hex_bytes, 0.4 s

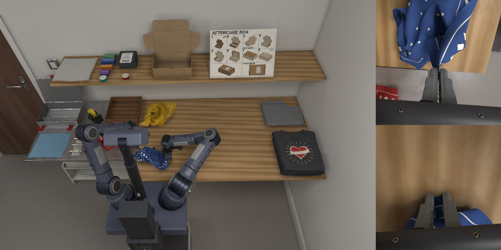R -181 1635 1102, 0 100 1, 11 1 -99, 13. L -381 1487 1099, 1 100 1, -2 1 -100, 2. Base. Camera 2449, -2 75 66, 100 3 0

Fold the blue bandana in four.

7FD80B80A7FF7F47FFEBE800800800800800800FCB800800800
